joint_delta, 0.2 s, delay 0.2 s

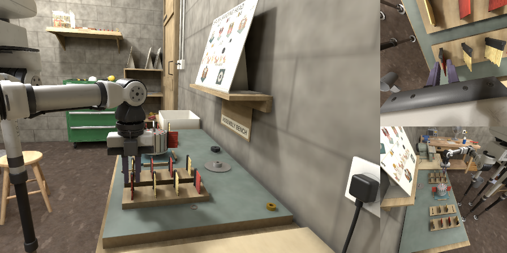R joints 92 90 -89 126 -90 91 -60, 580 -192 96, 0 0 -100, 100 6 0, 17. Torso joints 615. Base. Camera 632 -762 377, 17 96 -24, 99 -16 3

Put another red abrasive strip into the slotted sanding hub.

R500495489500490494500483 B500500500
